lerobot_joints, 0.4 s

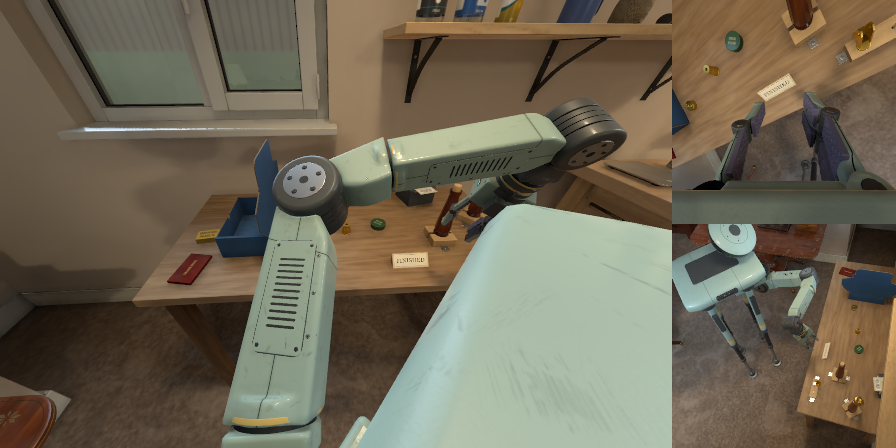R joints 46 114 78 89 90 109 -58, 268 -556 961, 36 -20 -91, -91 -28 -30, 48. Torso joints 528. Base. Camera 213 -65 1271, 53 -60 -61, -75 -66 0
{"j1.pos": 45.9, "j2.pos": 114.1, "j3.pos": 78.0, "j4.pos": 89.4, "j5.pos": 89.7, "j6.pos": 108.9, "j7.pos": -58.3, "grip.pos": 40, "t1.pos": 528.1, "forward.pos": 0.0, "left.pos": 0.0, "turn_left.pos": 0.0}

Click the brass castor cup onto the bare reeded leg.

{"j1.pos": 44.2, "j2.pos": 111.6, "j3.pos": 84.4, "j4.pos": 84.5, "j5.pos": 97.2, "j6.pos": 107.2, "j7.pos": -66.6, "grip.pos": 40, "t1.pos": 528.7, "forward.pos": 0.0, "left.pos": 0.0, "turn_left.pos": 0.0}
